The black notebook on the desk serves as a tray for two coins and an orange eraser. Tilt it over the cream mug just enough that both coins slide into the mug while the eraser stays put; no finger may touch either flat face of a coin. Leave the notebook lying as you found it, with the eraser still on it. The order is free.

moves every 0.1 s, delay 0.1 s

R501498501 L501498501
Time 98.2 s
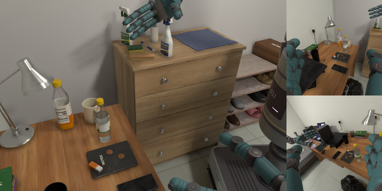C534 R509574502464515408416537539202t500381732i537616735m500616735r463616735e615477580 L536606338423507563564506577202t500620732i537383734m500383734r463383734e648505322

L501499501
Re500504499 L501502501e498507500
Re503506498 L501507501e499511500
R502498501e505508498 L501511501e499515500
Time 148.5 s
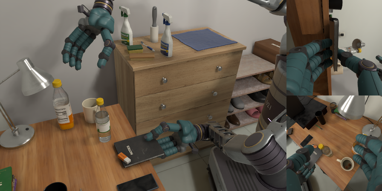C534 R440605472477567430414519547129t500420732i537577734m500577734r463577734e572529532 L506687440408484464514401506006t500517731i537483734m500483734r463483734e596639379

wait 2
L500498501
hold
R501498501
hold
R502498500 L501498500
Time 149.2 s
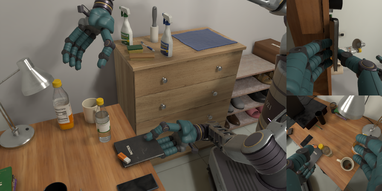C534 R440605472477567430414519547129t500420732i537577734m500577734r463577734e572529532 L506687440408484464514401506006t500517731i537483734m500483734r463483734e596639379

hold
L501500500
L501501499
hold
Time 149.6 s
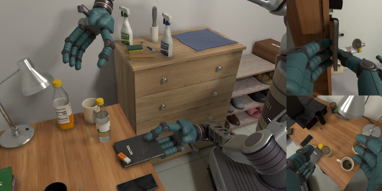C534 R440604472477567430414519547129t500420732i537577734m500577734r463577734e572529532 L506687440408484464514401506006t500517731i537483734m500483734r463483734e596639380

hold
hold
L500498500501500498500t500491497i500507498m500508497r500506498
L500498500501500497500t500500499i500501500m500501500r500501500
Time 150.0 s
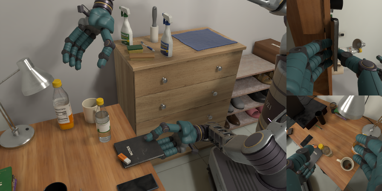C534 R440604472477567430414519547129t500420732i537577734m500577734r463577734e572529532 L506688440408484464515401506006t500517731i537483734m500483734r463483734e596640380

L500498500501500497500t500501500i500499500m500499500r500499500
L502498501501500497500t500501500i500498500m500498500r500498500
L506497502501500497500t500501500i500497500m500498500r500497500
L511496504501500497500t500502500i500497500m500497500r500497500
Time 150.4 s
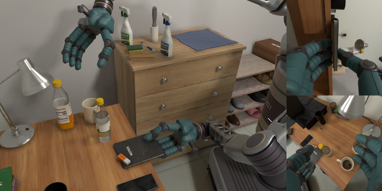C534 R440605472477567430414519547129t500420732i537577734m500577734r463577734e572530532 L506688440408490463510401504010t500520732i537481734m500482734r463482734e596638378

L519495507502500496500t500510500i500491500m500492500r500492500
L525493509503499494500t500515500i500486500m500487500r500487500
L526487508504499491500t500519500i500482500m500483500r500482500
L522481505505499487500t500519500i500481500m500481500r500481500
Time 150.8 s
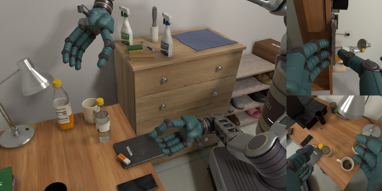C534 R440605472477567430414519547129t500420732i537577734m500577734r463577734e572530532 L513687443407498463502400501025t500528732i537473734m500474734r463474734e597638376

L512477498506498485500t500519500i500481500m500481500r500481500
L501475493507498485500t500519500i500482500m500482500r500482500e502485479
L494474489507498486500t500519500i500482500m500482500r500482500
L491474488506499486500t500519500i500482500m500482500r500482500
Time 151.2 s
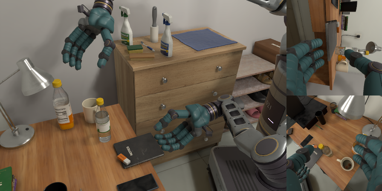C534 R440604472477567430414519547129t500420732i537577734m500577734r463577734e572530532 L519679443410522463479403492071t500550732i537449734m500451735r463450734e599634367

L492477488505499488500t500519500i500482500m500482500r500482500
L493480491505500491500t500517500i500486500m500485500r500486500
L496485493504500494500i500492500m500491500
L496489495502500496500i500497500
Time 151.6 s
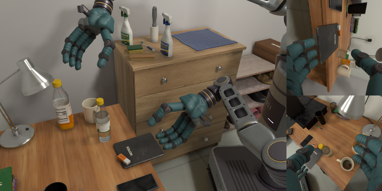C534 R440605472477567430414519547129t500420732i537577734m500577734r463577734e572530532 L515671439417543465460410483114t500572732i537428734m500429735r463429735e600628359

L495493496
L492497496500500500500
L491498495
L491498495
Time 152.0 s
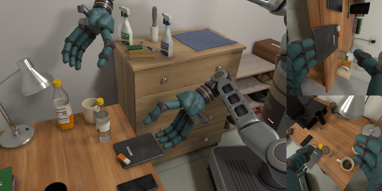C534 R440605472477567430414519547129t500420732i537577734m500577734r463577734e572530532 L513668437419548466456412481123t500577732i537425734m500426735r463426734e601626357

L490498495
L487497493
L481494491
L477491489
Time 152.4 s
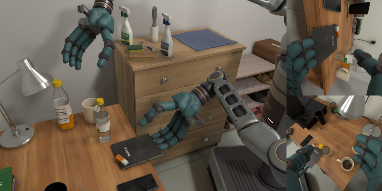C534 R440604472477567430414519547129t500420732i537577734m500577734r463577734e572529532 L508668434419548466456412481124t500577732i537425734m500425735r463426734e601624355

L473491488500501501500
L473494487
L472496487
L473497487
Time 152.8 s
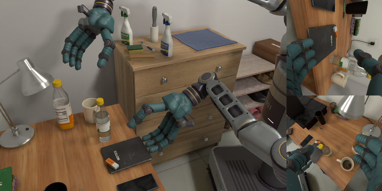C534 R440604472477567430414519547129t500420732i537577734m500577734r463577734e572529532 L497666429419548465456412481124t500577732i537425734m500425735r463425734e601620353

L477498489
L481497491500502501500
L487497494
L492498496
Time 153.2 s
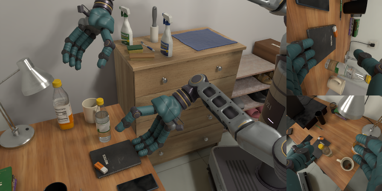C534 R440605472477567430414519547129t500420732i537577734m500577734r463577734e572529532 L486666424419548466456412482124t500577732i537425734m500425735r463425734e600617352

Lm500501500
L499498499
hold
Lm500502500
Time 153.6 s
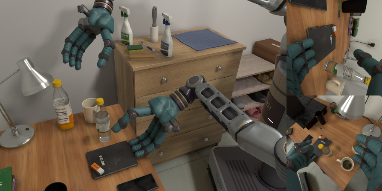C534 R440604472477567430414519547129t500420732i537577734m500577734r463577734e572529532 L484665423419548467456412482125t500577732i537425734m500424735r463425734e600616351

hold
L502498501m500501500
L505496502
L510494504
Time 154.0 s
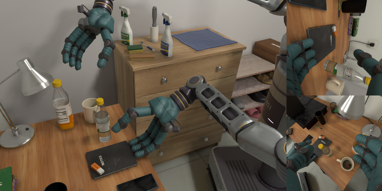C534 R440605472477567430414519547129t500420732i537577734m500577734r463577734e572529532 L484665423418547467456412482124t500577732i537425734m500426735r463425734e601616351

L518489507500500499500
L524484510501500498500
L530478513502499495500
L533475514503499492500
